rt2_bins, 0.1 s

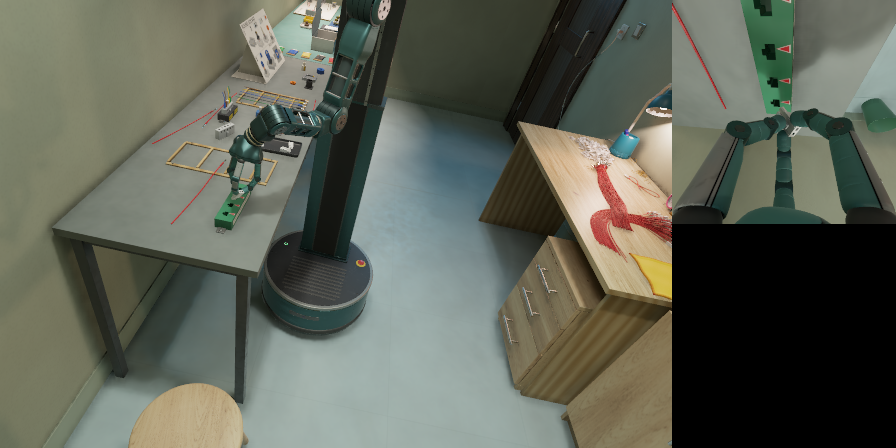R 448 -241 909, 35 -9 -93, 44 90 8, 11, tips 0 -7 151, 15 9 152, -15 9 152. Base. Camera 1385 130 1620, -78 -5 -62, -20 97 16

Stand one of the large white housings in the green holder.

0 119 125 127 143 134 144 255 128 128 128 128 128 128 128 128 128 128 128 128
